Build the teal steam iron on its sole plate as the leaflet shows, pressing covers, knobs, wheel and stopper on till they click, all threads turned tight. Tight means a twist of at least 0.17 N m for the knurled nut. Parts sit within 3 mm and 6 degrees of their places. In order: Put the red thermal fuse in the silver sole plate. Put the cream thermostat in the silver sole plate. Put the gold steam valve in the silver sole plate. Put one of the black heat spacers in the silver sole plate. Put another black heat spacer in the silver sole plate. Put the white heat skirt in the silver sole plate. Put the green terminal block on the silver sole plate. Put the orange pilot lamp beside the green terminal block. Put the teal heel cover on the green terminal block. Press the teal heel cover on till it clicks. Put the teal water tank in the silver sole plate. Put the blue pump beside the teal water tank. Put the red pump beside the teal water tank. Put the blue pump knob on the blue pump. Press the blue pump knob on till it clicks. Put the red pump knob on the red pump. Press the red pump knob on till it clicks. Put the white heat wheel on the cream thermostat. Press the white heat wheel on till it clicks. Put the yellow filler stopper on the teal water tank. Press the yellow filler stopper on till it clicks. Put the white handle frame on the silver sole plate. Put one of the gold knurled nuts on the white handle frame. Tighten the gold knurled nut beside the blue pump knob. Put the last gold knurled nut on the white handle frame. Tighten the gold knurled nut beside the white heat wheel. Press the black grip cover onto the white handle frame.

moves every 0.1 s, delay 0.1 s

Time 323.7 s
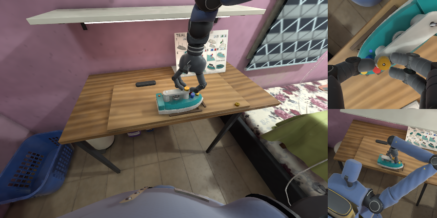C548 R529587362500600500412500547025t500476658i515523660m485523660e628472324 E503548

R499499500500452500500
R499499500500452500500e499496497
R499499500501452500500
R498498500501452500500e498495496
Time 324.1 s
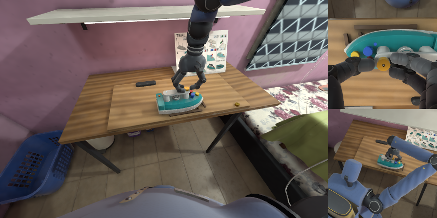C548 R529587362500600499405500470025t500476658i515523660m485523660e627469322 E503548

R498499500500452500500
R498499500500451499500e497495498
R498499500501451500500
R498499499501452500500e498494496
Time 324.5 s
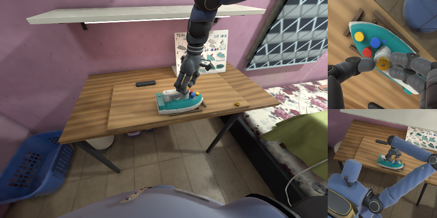C548 R529587363500600499447500415025t500476658i515523660m485523660e625466321 E503548

R499499499501453500500
R498498499500452500500e497494497
R498499499500450500500
R498499499501449500500e496494496
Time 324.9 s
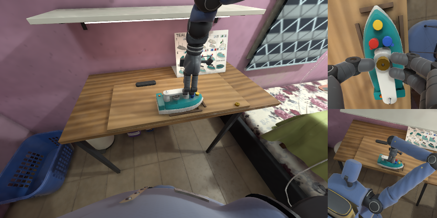C548 R529587363500600499515499401025t500476658i515523660m485523660e623464319 E503548

R498499498501450500500
R498499498501450500500e497494496
R499499498500450500500
R499499498500450500500e496494496
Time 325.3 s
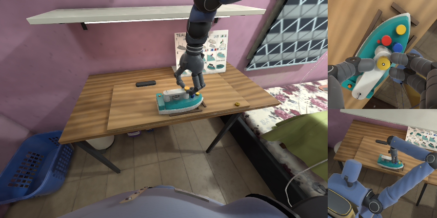C548 R529587363500600500572500431025t500476658i515523660m485523660e622461318 E503548

R498499499501449500500
R498499498501450500500
R499499498500450500500e497495496
R499499499500449500500m500499499
